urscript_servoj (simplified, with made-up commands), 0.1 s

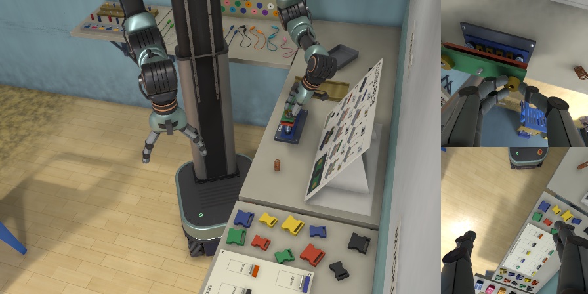R joints 45 -8 68 -6 -112 -87, 620 -170 322, 0 0 -100, 0 100 0, 126, tips 0 -75 146, 12 74 147, -12 74 147. L joints -8 15 100 35 -108 166, 306 240 128, -30 -32 -90, 91 -37 -17, 14, tips 0 14 145, 12 -18 146, -12 -16 146. Torso joints 901. Base. Camera 1468 -152 1102, -73 9 -68, 19 98 -8
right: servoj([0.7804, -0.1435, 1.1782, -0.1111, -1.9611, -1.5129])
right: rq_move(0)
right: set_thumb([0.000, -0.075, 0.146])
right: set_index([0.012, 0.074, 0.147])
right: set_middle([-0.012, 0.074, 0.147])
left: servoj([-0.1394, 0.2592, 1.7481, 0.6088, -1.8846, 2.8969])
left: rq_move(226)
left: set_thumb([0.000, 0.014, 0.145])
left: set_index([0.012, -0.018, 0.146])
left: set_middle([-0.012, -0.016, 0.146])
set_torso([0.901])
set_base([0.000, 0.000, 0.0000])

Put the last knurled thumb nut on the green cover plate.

left: servoj([-0.1381, 0.2561, 1.7354, 0.6038, -1.8751, 2.8891])
left: rq_move(255)
left: set_thumb([0.000, -0.002, 0.138])
left: set_index([0.012, -0.001, 0.139])
left: set_middle([-0.012, 0.000, 0.139])
